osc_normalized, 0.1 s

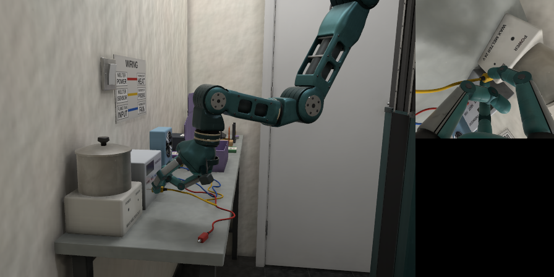R 554 241 875, 71 -2 -70, 70 -2 71, 21, tips 0 29 104, 13 7 150, -11 6 148. Base. Camera 363 1014 1130, 10 -98 -17, -99 -11 1

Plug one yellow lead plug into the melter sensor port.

[0.019, 0.015, -0.036, -0.001, -0.014, 0.006, 0.92, 0.000, 0.000, 0.000, 0.000, 0.000, 0.000, 0.000, 0.000, 0.000, 0.000, 0.000, 0.000]
